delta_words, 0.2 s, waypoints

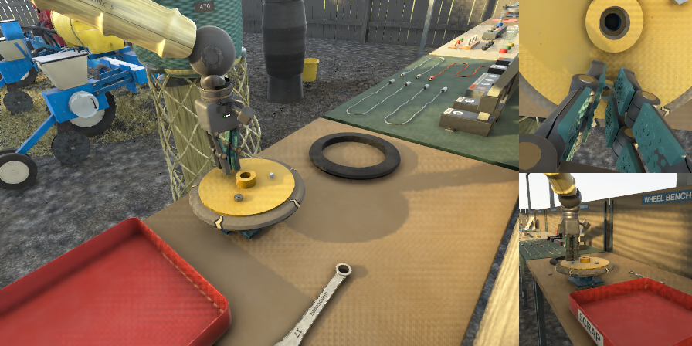R -96 342 569, 0 100 0, -81 0 -59, 12. Base. Camera 462, -4 55 83, 100 7 0

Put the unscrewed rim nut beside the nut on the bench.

R right 8 up 19 away 15 cw 7 close 12 B500500500
